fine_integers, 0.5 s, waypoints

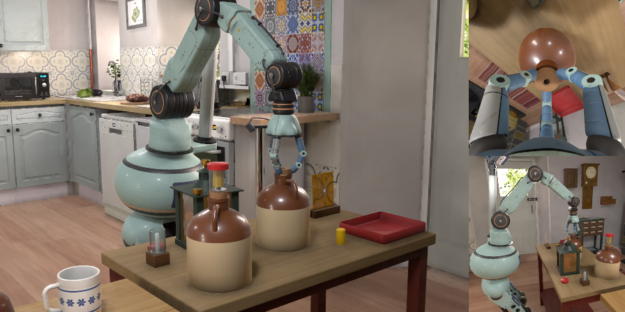R 513 -49 214, 0 0 -100, -25 97 0, 34, tips 0 -25 146, 22 12 145, -21 13 145. Base. Camera 1492 -1214 498, -70 70 -16, 71 71 -1
51346,-4863,21427,3879,-31174,-4,3420,0,-2520,14568,2201,1231,14538,-2142,1265,14547,0,0,0

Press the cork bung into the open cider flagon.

51349,-4858,21546,3684,-31198,-16,4563,0,-3165,14606,2748,1584,14600,-2738,1618,14598,-37,0,0
